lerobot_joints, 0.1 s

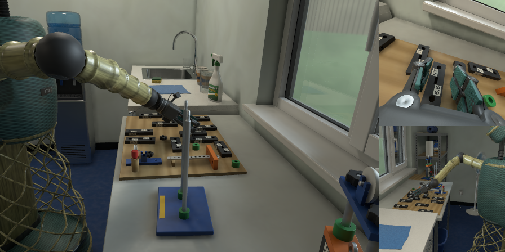R joints 102 18 63 110 26 55 100, 794 168 68, 77 36 -53, 42 -91 0, 52. Torso joints 620. Base. Camera 1065 -972 494, -23 91 -35, 97 26 4
{"j1.pos": 101.9, "j2.pos": 17.6, "j3.pos": 63.2, "j4.pos": 109.6, "j5.pos": 26.1, "j6.pos": 55.4, "j7.pos": 100.5, "grip.pos": 47, "t1.pos": 620.4, "forward.pos": 0.0, "left.pos": 0.0, "turn_left.pos": 0.0}

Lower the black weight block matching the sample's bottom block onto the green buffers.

{"j1.pos": 100.6, "j2.pos": 17.3, "j3.pos": 62.8, "j4.pos": 108.7, "j5.pos": 24.7, "j6.pos": 55.2, "j7.pos": 100.9, "grip.pos": 47, "t1.pos": 620.5, "forward.pos": -0.1, "left.pos": 0.0, "turn_left.pos": 0.0}
